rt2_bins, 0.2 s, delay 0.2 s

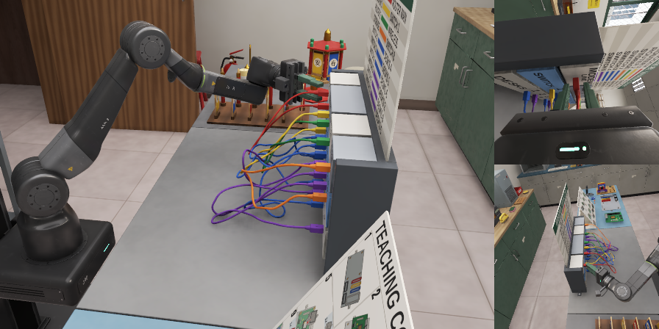R 719 251 206, 71 -70 0, 0 0 100, 26. Base. Camera 699 -854 591, -13 87 -48, 99 14 0

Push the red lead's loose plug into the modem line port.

0 107 129 145 160 129 123 188 128 128 128
